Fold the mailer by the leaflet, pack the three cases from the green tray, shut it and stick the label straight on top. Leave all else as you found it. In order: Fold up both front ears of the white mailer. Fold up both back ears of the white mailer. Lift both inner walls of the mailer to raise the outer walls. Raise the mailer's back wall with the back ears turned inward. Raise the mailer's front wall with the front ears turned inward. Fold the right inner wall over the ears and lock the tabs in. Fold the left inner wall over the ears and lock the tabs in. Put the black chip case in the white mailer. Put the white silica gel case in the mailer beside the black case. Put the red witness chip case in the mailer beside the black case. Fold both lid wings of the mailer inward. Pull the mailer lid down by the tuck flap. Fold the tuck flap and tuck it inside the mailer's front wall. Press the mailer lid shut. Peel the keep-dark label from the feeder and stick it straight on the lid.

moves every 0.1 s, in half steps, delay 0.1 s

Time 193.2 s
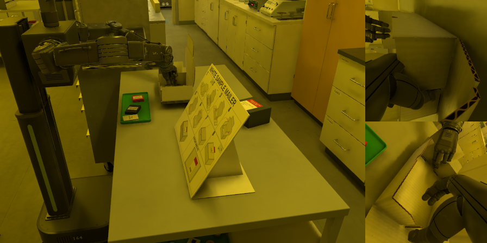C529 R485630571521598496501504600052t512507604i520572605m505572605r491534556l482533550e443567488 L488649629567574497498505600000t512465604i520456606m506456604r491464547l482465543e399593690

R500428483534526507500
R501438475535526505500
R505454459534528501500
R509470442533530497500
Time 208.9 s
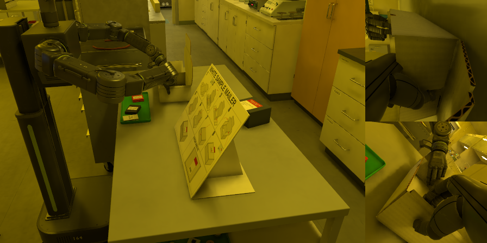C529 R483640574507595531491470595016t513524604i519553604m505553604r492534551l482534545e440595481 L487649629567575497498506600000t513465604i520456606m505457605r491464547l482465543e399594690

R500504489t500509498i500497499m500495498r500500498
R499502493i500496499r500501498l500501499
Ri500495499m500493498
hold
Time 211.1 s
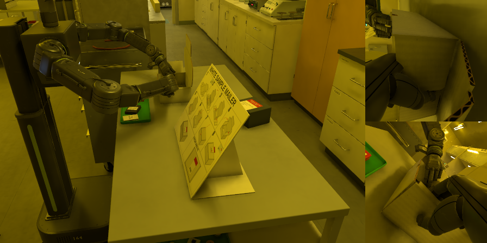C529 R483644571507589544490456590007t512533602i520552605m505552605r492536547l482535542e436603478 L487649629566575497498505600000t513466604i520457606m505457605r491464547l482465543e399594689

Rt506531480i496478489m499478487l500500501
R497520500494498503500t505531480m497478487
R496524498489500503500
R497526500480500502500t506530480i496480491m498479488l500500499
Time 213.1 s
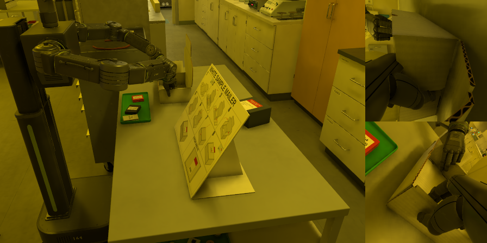C529 R483644571511599503494497600003t513535601i518551605m507551605r492534541l481535542e444586486 L487649629567575497498505600000t513466604i520457606m505457605r491464547l482465543e399594689

hold
hold
hold
R499526499t504524487i499484493m498483492r500501504
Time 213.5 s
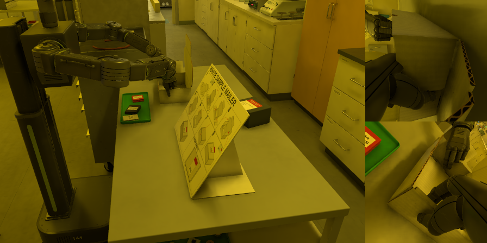C529 R483644572512599500494500600003t513535602i517550605m507551605r492534542l481535542e444585487 L487649629567575497498505600000t513466604i520457606m505457605r491464547l482465543e399594689

R499518501t501509496i500494498m499494498r500500501
R500510503t500499500i500501500m502500500r499500500
R500504503i501502500m505501500r499500500
Rt501500500i500503500m502502500r500500501
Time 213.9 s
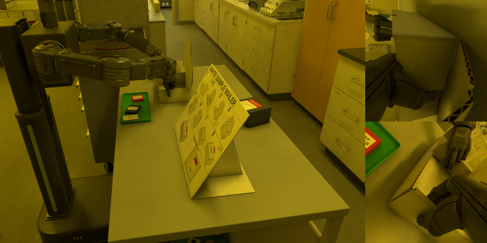C529 R483644572511599499494502600007t512532602i517551605m506551605r491534541l481535542e445585488 L487649629566575497498505600000t513466604i520457606m505457605r491464547l482465543e399594689

R499502501t501499499i500503500m501503499
Rt500493501i500506501m500506500r500499504l501499502
Rt500487501i501508500m500507500r500500507l501498504
R497498506507500502500t500487502r500500507l501499503
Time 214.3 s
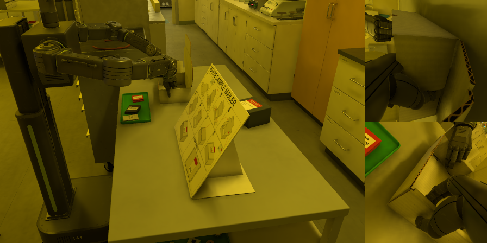C529 R483644572510600497494503600016t513528603i517556605m506556605r492534543l481534543e445585488 L487649629566575497498505600000t513466604i520457606m505457605r491464547l482465543e399594690

R497492511516498502500t500493501i501503500m499503500r500500508l501499505
R497488508527496502500i502501500r500500505
R497486503532496502500
R499486496534498501500r500500502
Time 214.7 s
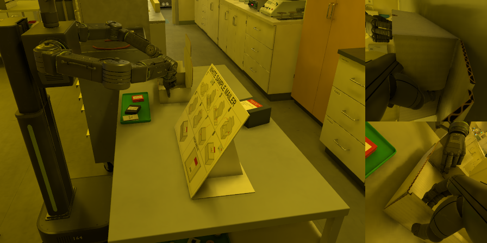C529 R483643574508599508492493599029t513518604i519560605m505560605r492533552l482533549e444587487 L487649629566575497498505600000t513466604i520457606m505457605r491464547l482465543e399594690

R500488494531498501500l500500501
R500488494528498501500r500500502
R499490496524498502500e488526487
R499492499516498502500r500500502e492512491
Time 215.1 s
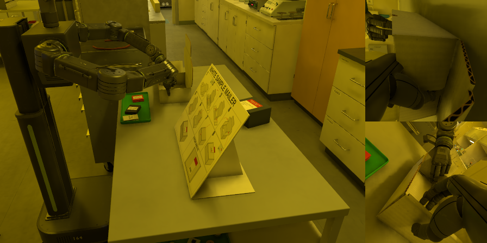C529 R483640574507596526491475596029t513518604i520560605m505560605r492533554l482533550e441593482 L487649629566575497498505600000t513466604i520457606m505457605r491464547l482465543e399594690

hold
R500500500503500500500
R499500499
hold
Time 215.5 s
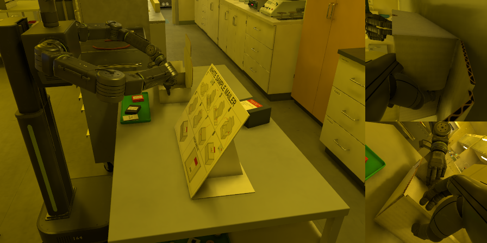C529 R483639574507595531491470595029t513518604i520560605m505560605r492533555l482533550e440595480 L487649629566575497498505600000t513466604i520457606m505457605r491464547l482465543e399594690

R497496500t500501500m500499500
R499472499492506500500t500505500i500498500m500497500
R500448497487514501500t500501500i500499500m500499500
R503444497489526503500t500506499i500497500m500497499r500501499
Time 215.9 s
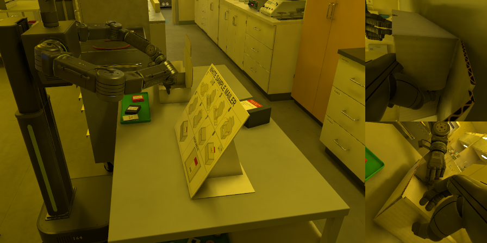C529 R482637573507596529493472596026t513521604i520559605m505559605r492533555l482533550e440594480 L487649629566575497498505600000t513466604i520457606m505457605r491464547l482465543e399594690

R504458502497536503500t500498500i500501500m500501500r500501500
R507470504504544504500
R508474506507546504500r500500501e495452491 Le503506497
R508480506504546504500
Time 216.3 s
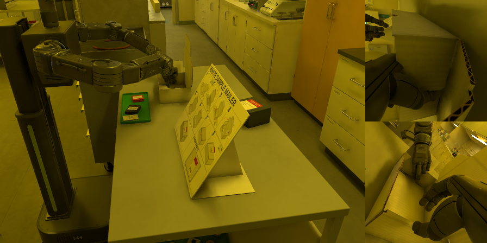C529 R484630573511596525515474595026t513520604i520560605m505559605r492534555l482533550e439585478 L487649629566575497498505600000t513466604i520457606m505457605r491464547l482465543e399594690

R507484507503546506500
R507494507500546506500
R507500507500546506500
R508504506498546504500
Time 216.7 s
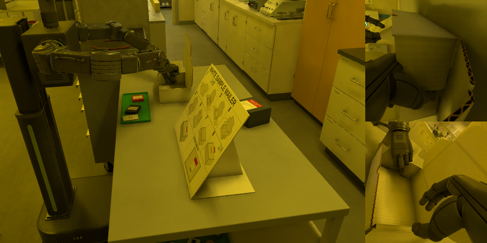C529 R485628574514596522541474587028t513519604i520560605m505559605r492534556l482533550e439576478 L487649629566575497498505600000t513466604i520457606m505457605r491464547l482465543e399594690

R508506506498548504500 Lt505464477
R510506507498548504500
R511506506498548504500
R511506506498546504500
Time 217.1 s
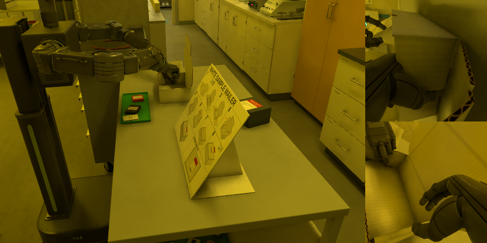C529 R487629575517597516565477572028t513519604i520560605m505559605r492534556l482533550e441578480 L487649629566575497498505600000t513466604i520457606m505457605r491464547l482465543e399594690

R508506506498544504500
R505504506500532503500
hold
R500500500
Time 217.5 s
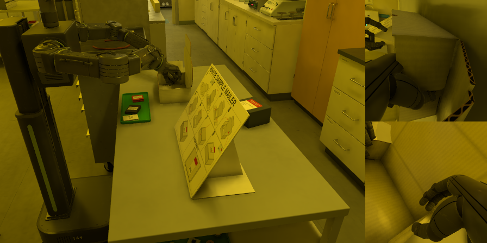C529 R489630576518598512581479555028t513519604i520560605m505559605r492534556l482533550e443581485 L487649629566575497498505600000t513466604i520457606m505457605r491464547l482465543e399594690

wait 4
R499500499
R499502499
hold
R500500500499500501500
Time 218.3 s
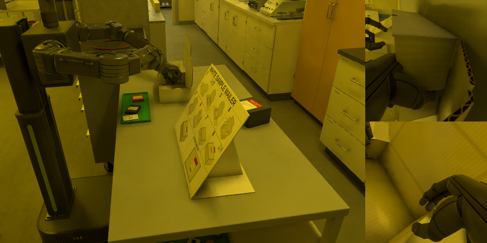C529 R489630576518598512581479554028t513519604i520560605m505559605r492534556l482533550e443581485 L487649629566575497498505600000t513466604i520457606m505457605r491464547l482465543e399594690

hold
hold
R500514500
R500528500
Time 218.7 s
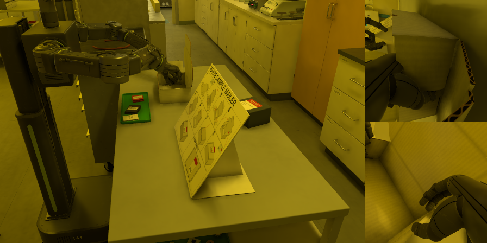C529 R489630576517598511581479554028t513519604i520560605m505559605r492534556l482533550e444581485 L487649629566575497498505600000t512466604i520457606m505457605r491464547l482465543e399594690

R500534500
R500528500
R500528500
R503532500t500498501
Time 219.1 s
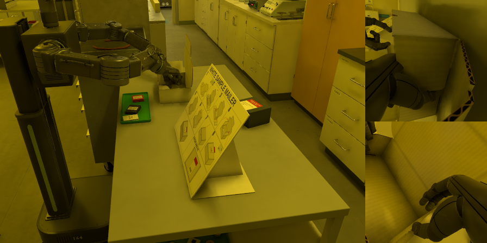C529 R489633576518598511581479554027t513520603i520560605m505559605r492534556l482533550e444583486 L487649629566575497498505600000t512466604i520457606m505457605r491464547l482465543e399594690

R504532499
Rt501496502
Rt501495503
hold
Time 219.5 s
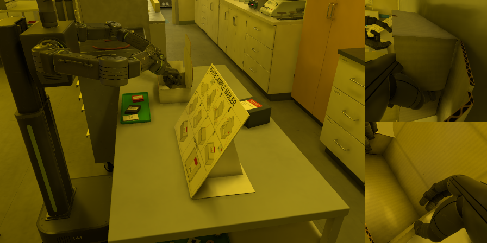C529 R488634576517598511581480554024t512522602i520560605m505559605r492534556l482533550e444584486 L487649629567575497498505600000t512466604i520457606m505457605r491464547l482465543e400594689

Rt501493503
Rt502492503 Lt504471484i493522487m500511494
R508522500e500508500 Lt501489496i498508497m500504498
R507514502t502491503e501500501 Lt500501500i500499500m501500500
R506514500t502490503 Li500498500m502498500
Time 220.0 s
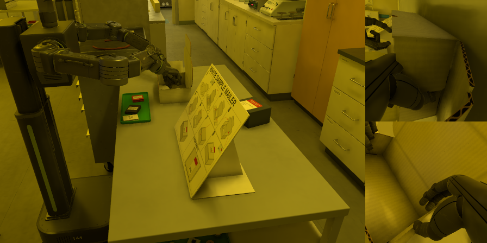C529 R488634576517598511581480555025t512522604i520560605m505559605r492534556l482533550e444583486 L487649629566575497498505600000t512467604i521456606m503457605r491464547l482465543e400594689

Lt501501500i500498500m500498500
Rt502491502 L500504500500500500500t501501500i500498500m500497500
R501518499501500499500 L499500499t501505500i500494500m500494500r500501501l500501501
L499480499t500511499i499489499m501489500r500500503l500500502
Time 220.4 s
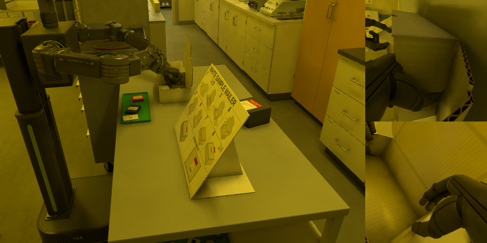C529 R489633576517598511581480555027t512520605i520560605m505559605r492534556l482533550e444582486 L487650629566575497498505600003t512469605i521454606m504453605r491464547l482465543e399594689

L499456499499500501500t500514500i500485500m501485500r500501503l500501503
Rt502492500 L493430498498498513500t500517500i500483500m501483500r500502504l501502503
Rt502492500 L486418500496494528500t500517500i500483500m500483500r500502504l501502504e501446504
L480414502495490538500t500512500e503440503
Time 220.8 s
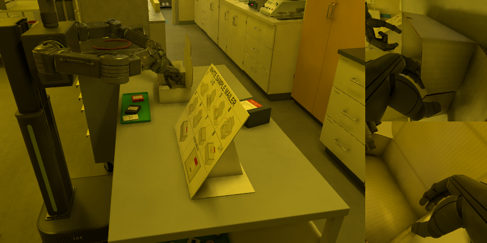C529 R489633576517598511581480555028t512519605i520560605m505559605r492534556l482533550e444582486 L486641629563578497497506600037t513485605i520436606m505436605r491466551l482467546e399591690

R500518497t502492500 L479416504492488544500m500494500l500500502e504448499
L480424505487484542500r500500502l500500502e501458499
L483432508485478539500e496462501
L484438509482472536500
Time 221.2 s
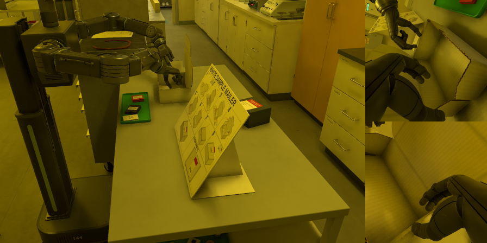C529 R489633576517598511581480555028t513519604i520560605m505559605r492534556l482533550e444582486 L482628630542591496487510599054t512494604i520428605m505427605r491467554l482467549e399581691

L486442511481470535500
L488448519478470532500
L491456534474472528500
L497470555470472520500
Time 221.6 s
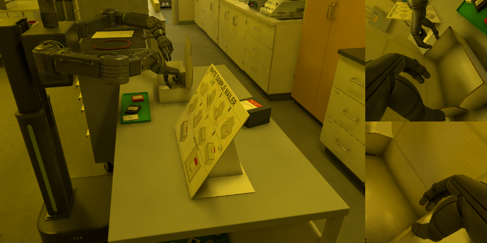C529 R489633576517598511581480555028t513519604i520560605m505559605r492534556l482533550e444582486 L479618632524597490467517593054t512495604i520427605m505427605r491467555l482467550e397577691

L502482575464472515500
L505492589463470510500
L504500595463472507500e456524520
L503526596470476506500e466524516
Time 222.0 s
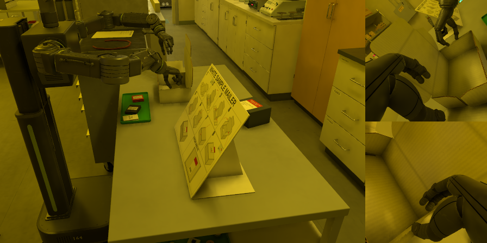C529 R489633576517598511581480555028t513519604i520560605m505559605r492534556l482533550e444582486 L478614647519594471447534578055t512495604i520427605m505427605r491467555l482467550e389581696

Rt501492502 L500556593476482504500
L498590571483490500500
L497612544487494495500e493568498
L499624520489498491500e497584491
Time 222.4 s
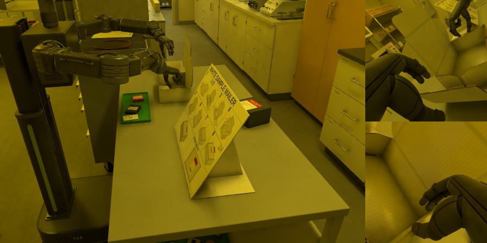C529 R489633576517598511581480555028t512519605i520560605m505559605r492534556l482533550e444582486 L478625660520590461442543569055t512495604i520427605m505427605r491467555l482467550e385585697

L498620507489498491500e498590486
L499586501492498494500
L499544499496498496500
hold
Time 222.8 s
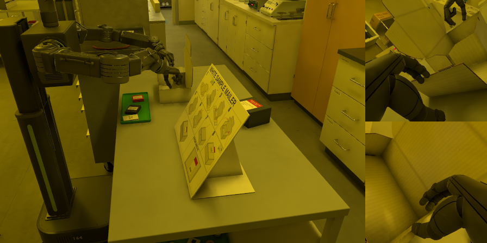C529 R489633577517598511581480555028t512519605i520560605m505559605r492534556l482533550e444582486 L478642662525586455443550565056t512495604i520424605m505427605r491467555l482467550e385599695

hold
Li499507501
Rt503491500 Lt500499500i499506501m500501500
L502490493t500493500i499510501m500506500
L502460490t500488500i500515501m500512500
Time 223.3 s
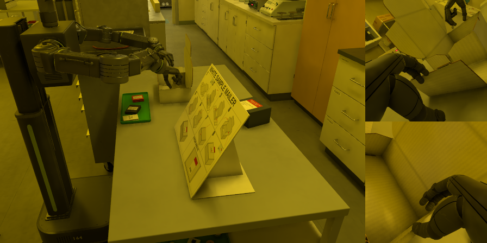C529 R489633576517598511581480555027t512520605i520560605m505559605r492534556l482533550e444582486 L478642662527585455444552564057t512494604i520421604m505428605r491467555l482467550e384600695

L503438486507506502500t500489500i500514501
L502426482514512498500t500497500i500510500m500505500
L499436476523520495500t500497500m500502500
Rt502493502 L499454470529528492500t500496499m500503499
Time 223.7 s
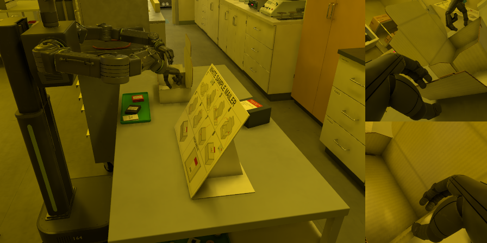C529 R489633576517598511581480555029t513518604i520560605m505559605r492534556l482533550e444582486 L478634660525587457445549568034t513484604i520436606m505439605r491467555l482467550e384597696

L500468467531532492500t501482496i499508498m500510497r500499498l500500498
L500474467533534491500t500499500i500501500m500501500r500500501l501500500
L500476467533534491500m500497501r500500501
Rt502493501 L500478467533534491500l500500501
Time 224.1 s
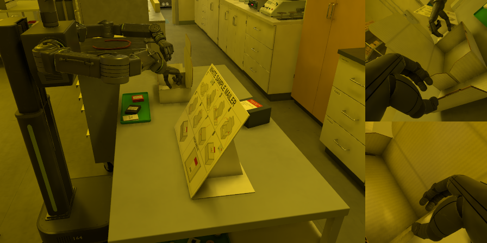C529 R489633576517598511581480555028t513519604i520560605m505559605r492534556l482533550e444582486 L478627655523592469461538584017t513474603i519443604m505445604r491466554l482467549e388593695

L501482475526526492500
L500490486516516496500
L500496494
hold
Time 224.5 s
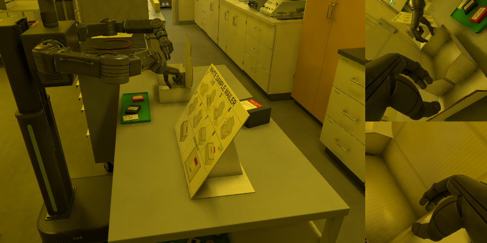C529 R489633576517598511581480555028t513519604i520560605m505559605r492534556l482533550e444582486 L478624651523595481478524594029t512481604i520440605m505439605r491466555l482467550e393590694

hold
hold
Rt502494502
L500502497
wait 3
Rt502493501 L500518508503500500500t500496500i500503500m500503500
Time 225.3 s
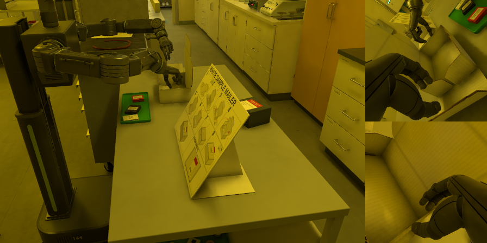C529 R489633576517598511581480555027t513520605i520560605m505559605r492534556l482533550e444582486 L478624651523596481478524595029t512481604i520440605m505439605r491466555l482467550e393590693

L498538516507500502500t501494499m500502499
L500552514508498503500t502481495i499509498m500509497r500500498l501500498
L501554504507498502500t500499500i500501500m500501500r501500500l501500500
L502552493507498502500t501488496i500507498m500506498r500500499l500500499
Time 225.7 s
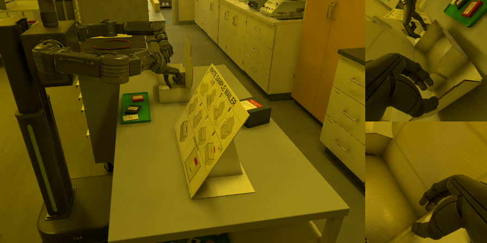C529 R489633576517598511581480555028t513519605i520560605m505559605r492534556l482533550e444582486 L478631653522596485478520595013t514470602i519446604m505445603r492466555l482467549e393591693

Rt502493500 L502548490t499508503i501498501m500498502r500500501l500500501
L500534492t499507502
L500518494t499511503
L500514497501500501500t500509502
